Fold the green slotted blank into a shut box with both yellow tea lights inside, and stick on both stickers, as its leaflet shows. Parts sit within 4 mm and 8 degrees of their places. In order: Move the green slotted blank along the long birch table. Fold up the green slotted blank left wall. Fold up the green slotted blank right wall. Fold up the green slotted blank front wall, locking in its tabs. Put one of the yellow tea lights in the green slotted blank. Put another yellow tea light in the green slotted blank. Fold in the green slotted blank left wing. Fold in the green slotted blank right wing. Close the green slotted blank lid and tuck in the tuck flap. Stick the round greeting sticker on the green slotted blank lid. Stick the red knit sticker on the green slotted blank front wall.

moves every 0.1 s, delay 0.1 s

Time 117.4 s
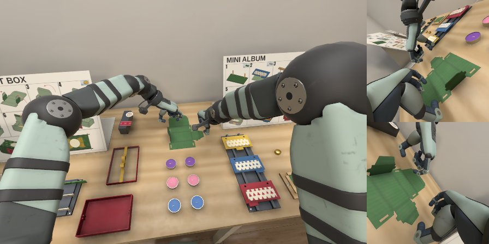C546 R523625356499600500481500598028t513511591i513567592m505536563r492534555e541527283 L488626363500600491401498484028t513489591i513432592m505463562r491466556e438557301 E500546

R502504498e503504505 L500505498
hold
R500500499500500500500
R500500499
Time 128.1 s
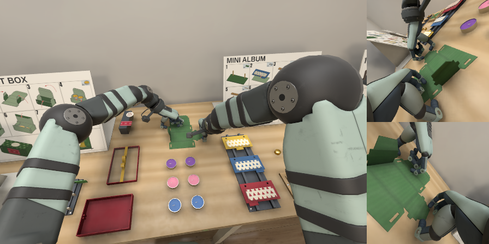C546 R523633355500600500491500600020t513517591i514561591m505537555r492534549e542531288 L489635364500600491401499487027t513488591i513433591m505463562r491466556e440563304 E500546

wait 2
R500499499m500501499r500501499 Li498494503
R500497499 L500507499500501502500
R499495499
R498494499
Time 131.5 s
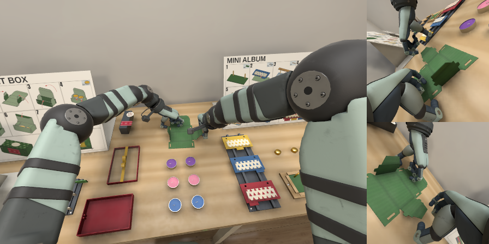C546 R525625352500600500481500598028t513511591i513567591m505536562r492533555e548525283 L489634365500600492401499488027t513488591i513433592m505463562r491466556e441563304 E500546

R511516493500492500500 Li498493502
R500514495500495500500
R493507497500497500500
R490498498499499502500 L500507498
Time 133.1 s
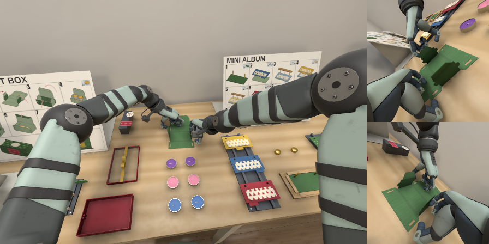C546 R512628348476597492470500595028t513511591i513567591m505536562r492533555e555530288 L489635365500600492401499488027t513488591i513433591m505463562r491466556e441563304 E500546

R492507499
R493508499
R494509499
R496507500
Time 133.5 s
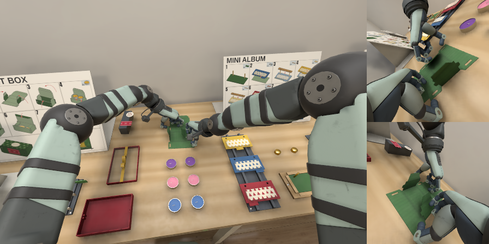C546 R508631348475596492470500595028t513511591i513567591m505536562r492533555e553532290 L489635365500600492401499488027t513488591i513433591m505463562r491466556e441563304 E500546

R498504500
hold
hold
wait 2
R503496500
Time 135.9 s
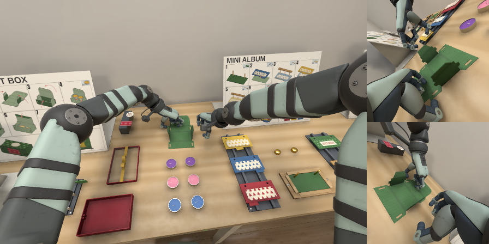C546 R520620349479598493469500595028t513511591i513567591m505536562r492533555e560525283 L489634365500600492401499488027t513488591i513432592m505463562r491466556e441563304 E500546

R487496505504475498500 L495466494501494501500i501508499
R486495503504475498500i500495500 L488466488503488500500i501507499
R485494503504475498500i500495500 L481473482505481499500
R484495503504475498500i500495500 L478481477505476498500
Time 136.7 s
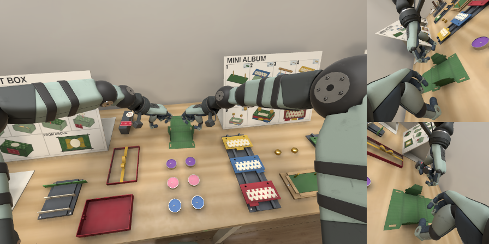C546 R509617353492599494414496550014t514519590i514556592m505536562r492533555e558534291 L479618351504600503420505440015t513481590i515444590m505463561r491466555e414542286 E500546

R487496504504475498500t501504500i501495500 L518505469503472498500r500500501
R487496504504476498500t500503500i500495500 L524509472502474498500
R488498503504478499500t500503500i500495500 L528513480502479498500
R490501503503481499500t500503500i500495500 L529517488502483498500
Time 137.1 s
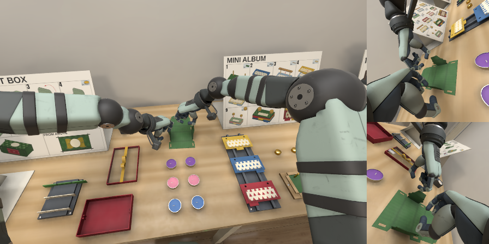C546 R503615356497600497401497516007t515524590i515550592m505536562r492533555e554542296 L487621339505599509449510415016t514481591i514441592m505463563r492466555e421537287 E500546

R494506502502487499500t500504500i501495500 L527518496501489499500
R496509500501493500500t500504500i501495500 L522517500500493500500
R497507499501496500500t500504500i501496500 L514512501
R498504499t500504500 L508506500500498500500
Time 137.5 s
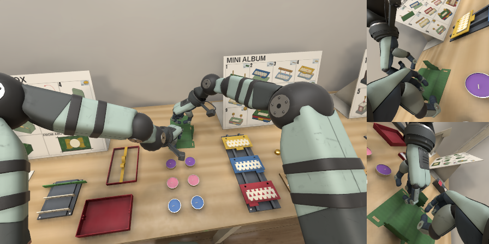C546 R501618356498600499400498499000t515528591i516544592m505536562r492533555e552548299 L497628338504599511462511408016t514481591i514440592m505463563r491466555e435539293 E500546

Rt500504500 L503501500
Rt500504500
Rt500505500
Rt500505500
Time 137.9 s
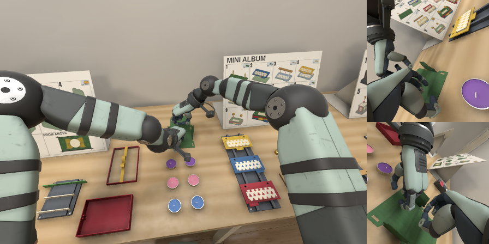C546 R500619357498600500400498498000t515532591i516543592m505536562r492533555e552549299 L498629338504599511463512408016t514481591i514440592m505463563r491466555e436539293 E500546

Rt500501499i500499499
Rt500502498i500496498m500500499r500501499
R500499498m500500498r500500498
R500498497m500500497r500500497
hold
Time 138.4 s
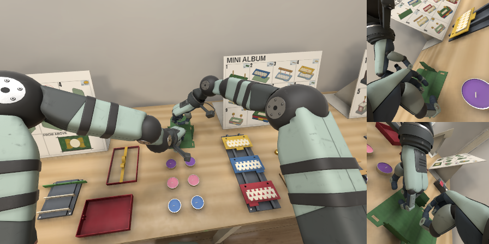C546 R501619357498600500400498498000t514533590i516542592m505536561r492534554e552548299 L498629338504599511463512408016t514481591i514440592m505463563r491466555e436539293 E500546

Rm500500498r500500498
Rm500501498r500501498
hold
R502500497 L502500498 B501500501
R506500495500501500500i501498498 L506500496500501500500 B503502503
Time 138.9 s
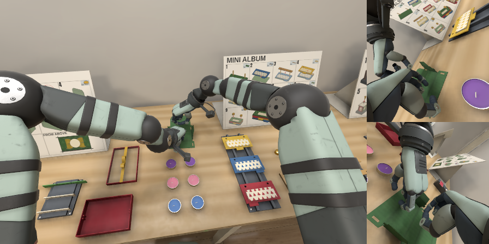C546 R501619356498600500400498498000t514533590i516542592m505537558r492535551e552548299 L498629338504599511463512408016t514481591i514440592m505463563r491466555e437539293 E500546

R512499493 L510499493500502500500 B506504507
R516500491500502500500 L513499491500502500500 B509505511
R517500489500503500500 L516500489500502500500 B511506513
R519500487500503500500t501502499 L518500488500503500500 B511507514
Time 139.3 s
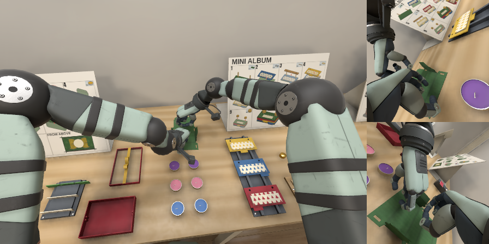C546 R507619353498600500400498501000t514533590i517542591m505537557r492535551e555543296 L504629335504599511460512409016t514481591i514440592m505463563r491466555e441539294 E500546

R520499486500502499500i500499499 L518499486500503500500 B511507514
R518499486500502499500 L516499487500502500500 B511506513
R514499489500502500500t500501499 L513499489500502500500 B509505511
R511500493 L510500493e505504503 B506504508
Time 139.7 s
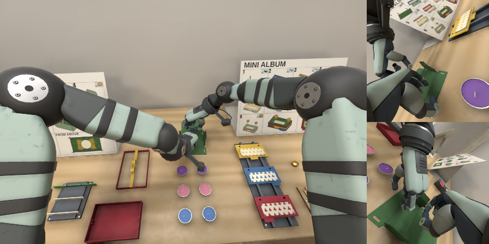C546 R514619348498600500400498505000t515533590i517543591m505537557r492535551e558537293 L510629330505599510457511410016t514481591i514440592m505463563r491466555e447538294 E500546

R506499496500501500500 Le500504503
Ri500498499 L501499497
hold
Rt500502499
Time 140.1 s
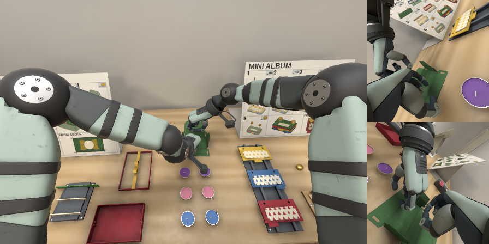C546 R515619347498600500400498506000t514533590i517542591m505537557r492535551e559536292 L511629329505599510457511411016t514481591i514440592m505463563r491466555e447539294 E500546

R499500499 L500500500
hold
hold
hold
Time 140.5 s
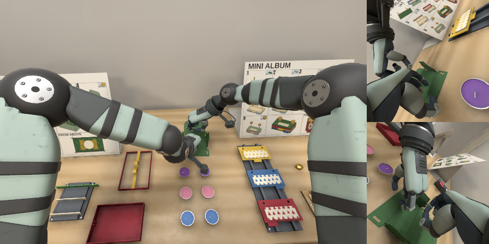C546 R515619347498600500400498506000t514533590i516542591m505537557r492535551e559536292 L512630329505599510457511411016t514481591i514440592m505463563r491466555e447539294 E500546

R500511499 L500504501
R501523500 L499508503
R502529501500499500500 L499509503501500499500
R501527501 L499507502
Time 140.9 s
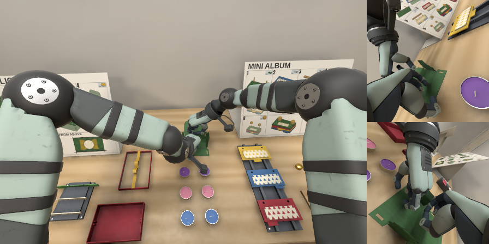C546 R516626348498600500400498505000t514533590i516542591m505537557r492535551e558540295 L511632331505599511457512411016t514481591i514440592m505463563r491466555e447541295 E500546

R500520499 L499506500
R500512498 L500505499
R500508498 L500505498
R500508499 L500506499
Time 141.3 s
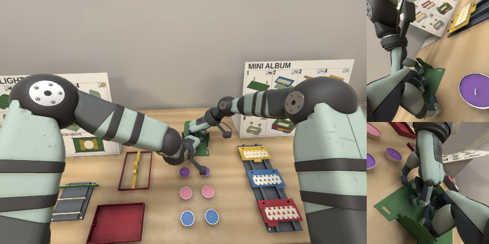C546 R516633348498600500400498504000t514533590i516542591m505537557r492535551e558544297 L511634331506599511457513411015t514480589i514440592m505463563r491466555e448542296 E500546

R500505500
Rt501505498i501496498 Lt501502502
Rt502511494i502490494
R501503500t503517490i503485489m500500498r500501499 Lt501503503
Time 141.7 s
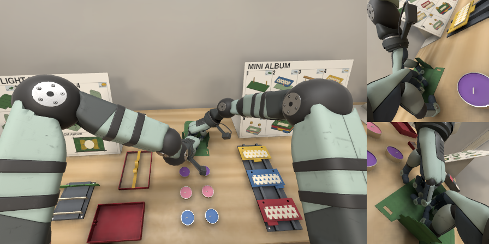C546 R516634348498600500400498504000t515533589i517541590m505537557r492535551e558545298 L511635331505599511457513411015t513480589i514440592m505463563r491466555e448543297 E500546

Rr500500498
R501504500m500500498
R501505500m500500498r500500498 Lt501503504
Rm500500498r500501498 Lt501504504
Rm500500498
hold
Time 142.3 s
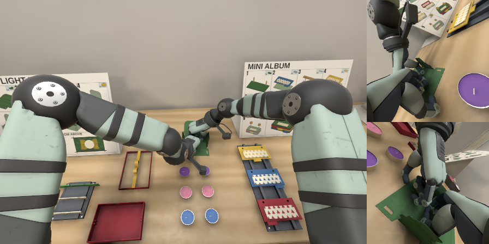C546 R516634348498600500400498504000t514534589i517541590m505537553r492536547e558545298 L512634332505599511457513411016t513480590i514440592m505463563r491466555e448543297 E500546

Lt502504504
hold
L500504500
Rm500501499 L500503502499501500500t502505504
L500503503
L499503504
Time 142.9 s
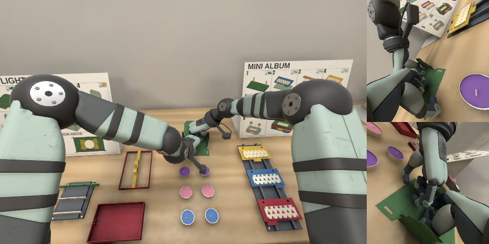C546 R516634348498600500400498504000t514534589i517541590m505538553r492536547e558545299 L512634333506599511456512411018t514482591i514440592m505463563r491466555e447543297 E500546

L499504504
L500504504t501502502
Lt500501502
Lt500500502
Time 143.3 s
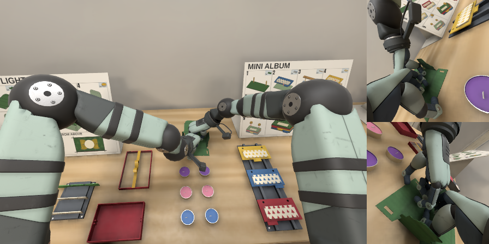C546 R516634348498600500400498504000t514534589i517541590m505538552r492536547e558545299 L512633334505599510456512411019t515484592i514440592m505463563r491466555e447543297 E500546

L499503500t500499501
L499502500t499498501
L499501501
L499499501t499498500
L499498501501500500500t499498500
L500496500t499498499
L500495500
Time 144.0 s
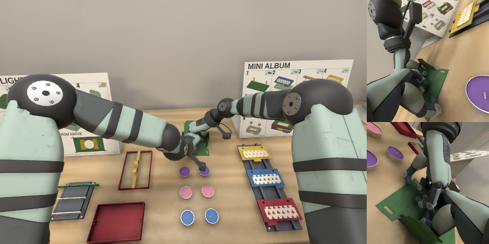C546 R516634348497600500400497504000t514534589i517541590m505538552r492536547e558545298 L511633334505599511456512411017t514482592i514440592m505463563r491466555e447542296 E500546

L500494501t500500499
R501504501497501499500 L500494502t500500499
R501504501494501498500 L500494503501502501500
R501504501492502498500 L501494502508512506500
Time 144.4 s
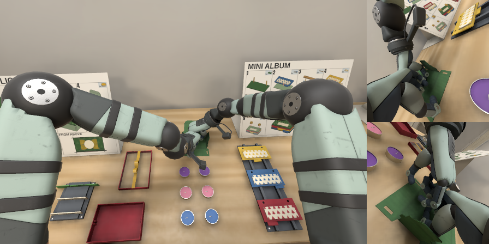C546 R516634348498600497400498505000t514534589i516541590m505538552r492536547e558546299 L512631334505599511456512411016t514481591i514440592m505463563r491466555e446540296 E500546

R500504500491502499500 L502492501516523510500
R500503500491502499500 L502493501519527511500
R500503500492502499500 L501494502518525509500e485502500
R500503500495501499500 L500496502515520506500
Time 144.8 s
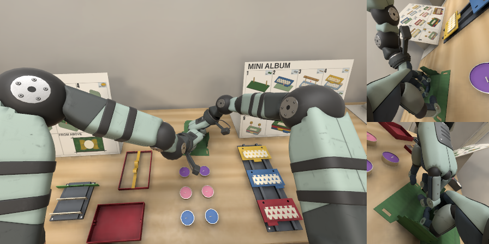C546 R516634348500599486400501507000t514534589i516541590m505538552r492536547e559551300 L512628335499595531429521433016t514481591i514440592m505463563r491466555e443539294 E500546

L499497503512515504500
L500499503507509502500
L500501504502504501500
L500503504
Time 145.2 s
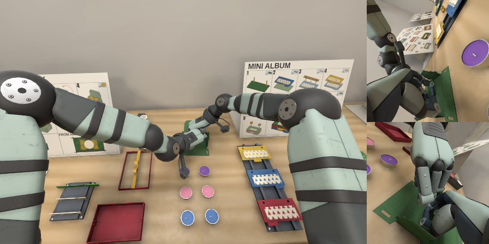C546 R516634348500599483400501507000t514534589i516541590m505538552r492536547e560551300 L512626337502590544417526451016t514481591i514440592m505463563r491466555e440540295 E500546

L500504504
Rt502512493i502489492m500500498r500501498 L500503504
Rt502507496i502493496 L500502504
Rt501502499i501498499 L500501503
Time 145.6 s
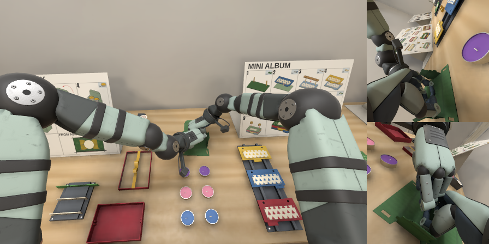C546 R516634348500599483400501507000t514534589i517541590m505538552r492536546e560551300 L512628339502590544417526451016t514481591i514440592m505463563r491466555e440542295 E500546

Rt501500500i501500500m500500501r499500500 L500500503
Rm500499503r500499502
Rm500499505r500499503 L500500502
Rt501506497i501494497r500499504
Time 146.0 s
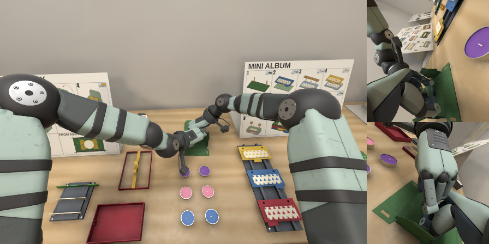C546 R516634348500599483400501507000t515533589i517542590m505538552r491536547e560551300 L512628340502590544417525451016t514481591i514440592m505463563r491466555e440542295 E500546

Rt502512493i502489492r500499502
Rt502516490i503486489m500500499 L500498496
Ri504486490r500500498 L500496494
Ri503486490r500501498 L500492495
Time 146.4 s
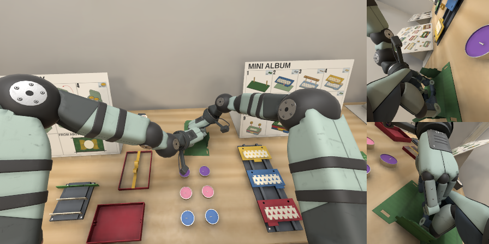C546 R516634348500599483400501507000t515534589i516542590m505537555r491535549e560551300 L512628340502590544417525451016t514481591i514440592m505463563r491466555e440541295 E500546

Rm500501499 L499490495
Rt503516491m500501499r500501499 L499489492
L500491488
Rm500500499 L500494485
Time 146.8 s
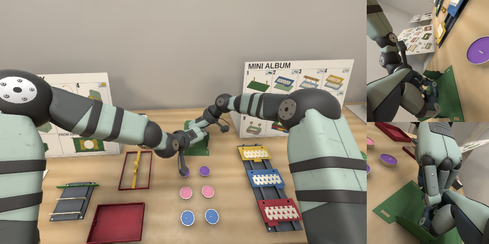C546 R516634348500599483400501507000t515534589i516542590m505538553r491536547e560551300 L512624337502590544417526451016t514481591i514440592m505463563r491466555e439538293 E500546

Rt502514491i503487491m500500498r500500499 L500497484
Rt501509495i502491495r500501498 L499498488
Rt501504498i501496498m500501498 L500499493
Rt500501500i500499500 L500499497
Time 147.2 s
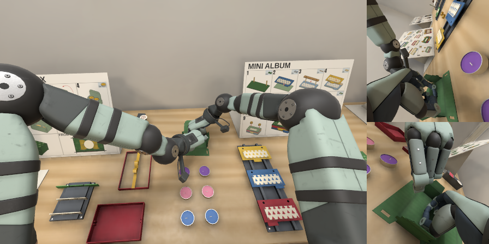C546 R516634348500599483400501507000t515534589i516542590m506538552r491537546e560551300 L512622332502590544417526451016t514481591i514440592m505463563r491466555e440535292 E500546

Rt500500499i501500500m500499502r500499502
Rt500500499m500498504r500499503
Rt501506497i501494497m500498505r500498504
Rt502512493i502489492 L500501499499498499500
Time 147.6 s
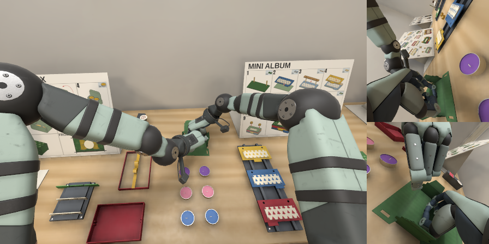C546 R516634348500599483400501508000t515533589i517542590m506537554r491536548e560551300 L512622331502590544417526451016t514481591i514440592m505463563r491466555e440535291 E500546

R501503498502500500500t503516491i503486490m500501500r500500501 L500503497493490497500
R501503499504500500500t503516491m500501498r500501499 L499507496487482495500
R501503498504499500500r500501498 L499509497484478493500
R501503499504499500500 L499513499484477492500e513507506
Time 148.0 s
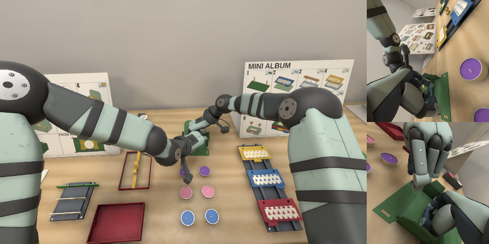C546 R516634348500599487400501507000t514534589i516542590m506538554r491536549e559549300 L512625330500595533428522434016t514481591i514440592m505463563r491466555e445535292 E500546

R501503499504499500500m500500499 L499515502484478491500e509513509
R501503499505500501500t503516491i503485490 L498516503486480491500e505515510
R501504499505499501500 L498514502491486494500
R501504499505499500500 L499511501496494498500
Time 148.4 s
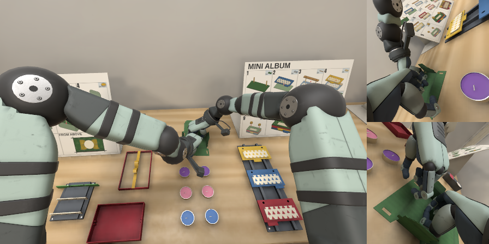C546 R516634348499600494400499506000t514534589i516542590m506538553r491536547e558547299 L511631330505599513454513412016t514481591i514440592m505463563r491466555e448540295 E500546

R501504499504499500500 L500509501
R502504499504500500500 L500508500500500500500
hold
R502505499501500500500t503516490
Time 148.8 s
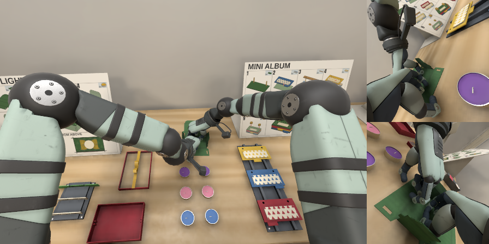C546 R516634349498600500400498505000t514534590i517541590m506538553r491536547e558545298 L511634331505599511456512411016t514480590i514440592m505463563r491466555e449542296 E500546

hold
hold
L500502502t501501501
L500501505500501500500
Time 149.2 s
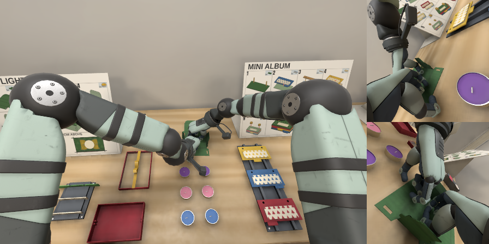C546 R516634349498600501400498505000t514534590i517541590m506538553r491536547e558545298 L511634331505599511456512411016t514480590i514440592m505463563r491466555e449542297 E500546

L500501506
L500501505t500501501
L500501505
L500502505t499500501
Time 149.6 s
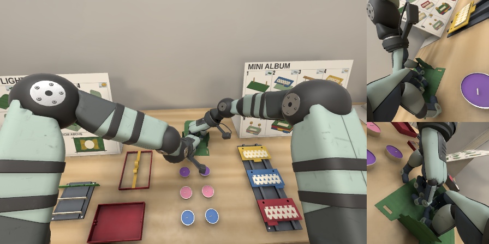C546 R516634349498600501400498505000t514534590i517541590m506538553r491536547e558546299 L512634333505599510455512411018t515482591i514440592m505463563r491466555e448542297 E500546

L500502505
Lt498498500
L499502503t497498500
L499502503t497497500
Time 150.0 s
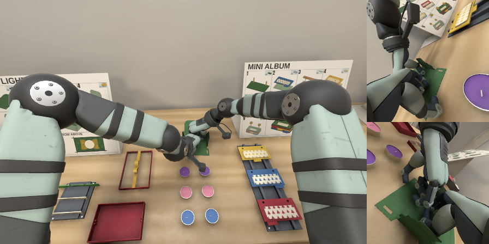C546 R516634349498600501400498505000t514534590i517541590m506538553r491536547e558546299 L512634333505599510456511411019t516484591i514440592m505463563r491466555e448542297 E500546

Lt496496500
Lt496496499
Lt496495499
R501505499 L499501503t496495499
Lt496494499
L500500503
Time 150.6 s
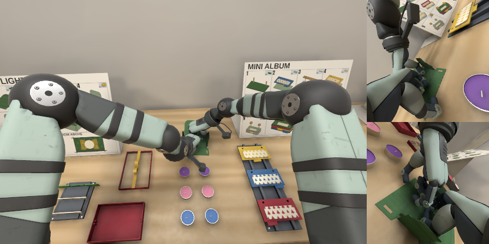C546 R516634349498600501400498505000t514534590i517541590m506538553r491536547e558546298 L511634333505599510456511411019t514483591i514440592m505463563r491466555e448542297 E500546

R501505498
L499499503t497493499
Lt497493498
hold
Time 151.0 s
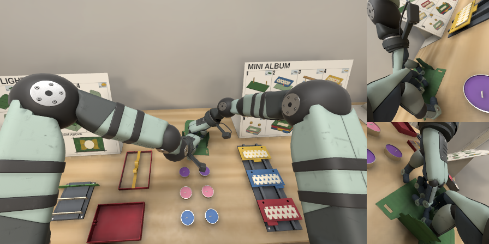C546 R516634349498600501400498505000t514534590i517541590m506538553r491536547e558546298 L512634333505599510456511411018t513483591i514440592m505463563r491466555e448542297 E500546

L499498502t498492498
L499497502t498492498
hold
L500497502t499492497
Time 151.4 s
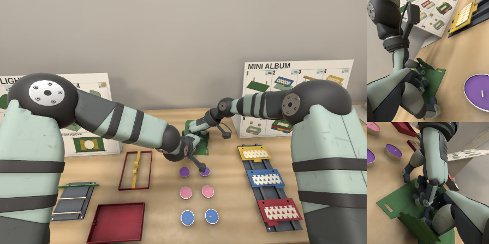C546 R516634349498600501400498505000t514534590i516541590m506538553r491536547e558546298 L511634333505599510456511411017t513482591i514440592m505463563r491466555e448542296 E500546

hold
hold
hold
hold
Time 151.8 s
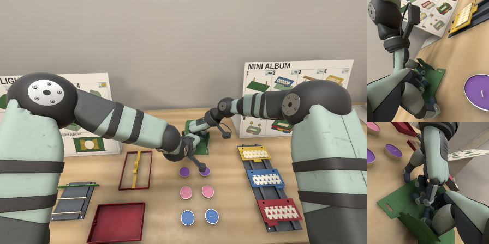C546 R516634349498600501400498505000t514534590i516541590m506538553r491536547e558546298 L511634333505599510455511411017t513481590i514440592m505463563r491466555e448541296 E500546

L499497504501502500500
L498495505501504500500t500493498
L499494505
L500494504
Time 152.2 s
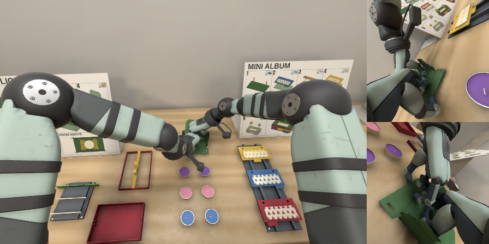C546 R516634349498600501400498505000t514534590i517541590m506538553r491536547e558546298 L511632333505599510452512413016t514481590i514440592m505463563r491466555e446541296 E500546

L500494505
L500494505
L500495505
Lt500493498
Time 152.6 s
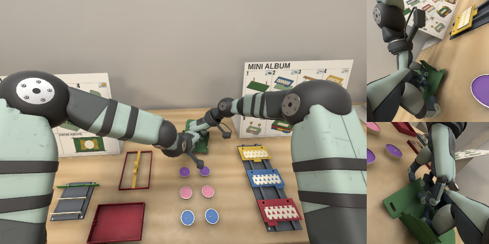C546 R516634349498600501400498505000t514534590i517541590m506538553r491536547e558546298 L511631334505599510452512413016t514481590i514440592m505463563r491466555e445540295 E500546

hold
hold
hold
R501505498496502499500 L500499505501502499500
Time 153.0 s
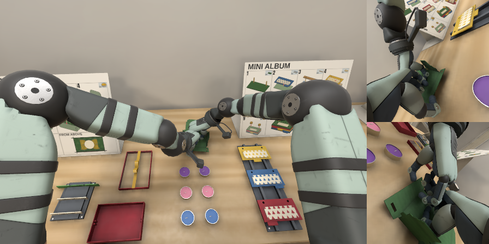C546 R516634349498600501400498505000t514534590i517541590m506538553r491536547e558546298 L511630335505599510452512413016t514480590i514440592m505463563r491466555e445540295 E500546

R501504499493504499500 L500497507502506500500
R500504500491505499500 L501496506509515505500t500494500
R500504501491505499500 L502494501516524510500t500501501
R501504502491504499500 L502493499520527510500t500505502
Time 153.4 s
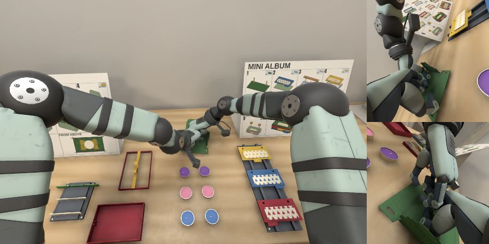C546 R516634349499600490401500511000t514534590i517541590m506538553r491536547e559548299 L511629336502598521435517426010t514475589i514440592m505463563r491466555e443539294 E500546

R501504502492504499500 L501494501519525507500t500506501e484504500
R501503502495503499500r500500499 L500496503516520505500e483508502
L500498503512516503500e486507502
L500499504507509502500
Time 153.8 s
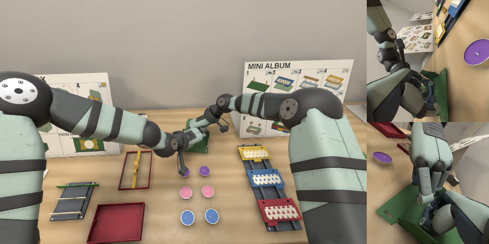C546 R516634350499599483401502514000t514534590i517541590m506538553r491536547e560551300 L512627338504591542415525454016t514480590i514440592m505463563r491466555e437541294 E500546

L501501504
L501503504500501500500
Rt503515491i503487490m500501499r500501499 L501504503
Rt502510494i502491494m500500498r500501498 L500503504
